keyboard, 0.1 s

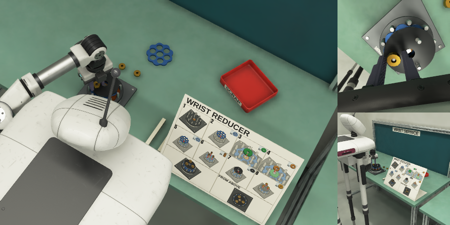R -127 1689 1019, 0 100 0, 83 0 56, 31. Base. Camera 1791, 7 88 48, 100 -7 0

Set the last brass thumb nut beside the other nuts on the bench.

> e5 x31
